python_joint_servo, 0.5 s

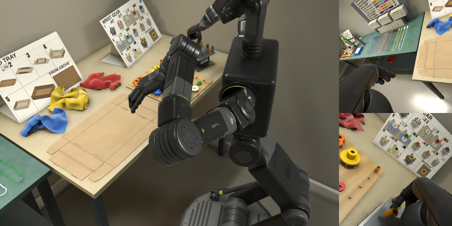R joints -9 131 -49 105 58 9 71, 324 -598 147, 0 0 -100, 97 -25 0, 4, tips 15 32 124, 16 57 125, 6 45 63, -10 42 56, -22 42 50. L joints 139 63 -86 140 -78 107 -87, 277 239 387, 0 1 -100, -94 -34 0, 96, tips 15 12 123, 21 -106 124, 4 -106 125, -13 -107 122, -28 -104 102. Torso joints 324. Base. Camera -34 1056 1069, 23 -74 -64, -96 -27 -3
right.servo_j([-0.156, 2.281, -0.857, 1.826, 1.014, 0.155, 1.241])
right.gripper.move(0.004)
right.move_thumb(0.015, 0.032, 0.124)
right.move_index(0.016, 0.057, 0.125)
right.move_middle(0.006, 0.045, 0.063)
right.move_ring(-0.010, 0.042, 0.056)
right.move_little(-0.022, 0.042, 0.050)
left.servo_j([2.418, 1.108, -1.497, 2.447, -1.354, 1.871, -1.515])
left.gripper.move(0.096)
left.move_thumb(0.015, 0.012, 0.123)
left.move_index(0.021, -0.106, 0.124)
left.move_middle(0.004, -0.106, 0.125)
left.move_ring(-0.013, -0.107, 0.122)
left.move_little(-0.028, -0.104, 0.102)
torso.move(0.324)
base.move(0.000, 0.000, 0.000)

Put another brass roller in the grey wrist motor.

right.servo_j([-0.181, 2.285, -0.836, 1.826, 1.014, 0.133, 1.244])
right.gripper.move(0.000)
right.move_thumb(0.016, 0.046, 0.119)
right.move_index(0.018, 0.043, 0.120)
right.move_ring(-0.010, 0.043, 0.056)
